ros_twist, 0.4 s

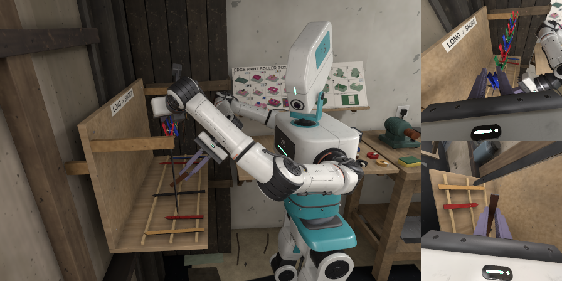R 527 16 1150, 75 18 -64, 66 -32 68, 17. L 561 39 1389, 23 -85 -48, -97 -26 1, 26. Base. Camera 499 900 1658, -8 -92 -39, -99 11 -5

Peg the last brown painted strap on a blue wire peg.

right_twist: {linear: {x: 0.017, y: 0.045, z: 0.143}, angular: {x: 1.39, y: -0.14, z: -1.41}}
right_gripper: {position: 0.000}
left_twist: {linear: {x: 0.000, y: 0.000, z: 0.000}, angular: {x: 0.00, y: 0.00, z: 0.00}}
left_gripper: {position: 0.012}
cmd_vel: {linear: {x: 0.000, y: 0.000}, angular: {z: 0.000}}
